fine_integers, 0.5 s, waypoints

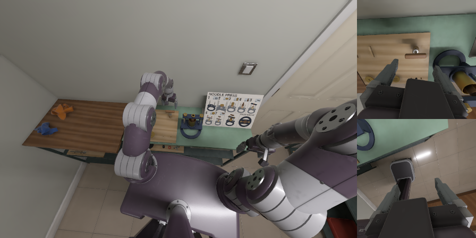R 258 -293 332, 0 0 -100, 0 -100 0, 94. L 564 218 187, -1 0 -100, -7 -100 0, 94. Camera 9 16 936, 51 12 -85, 23 -97 0
25779,-29279,33163,31407,2,-21,9400,56365,21784,18675,31356,-1100,-103,9354

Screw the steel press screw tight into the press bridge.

25783,-29300,33150,31405,1,-14,9400,56399,22068,13041,31295,2425,-144,9354
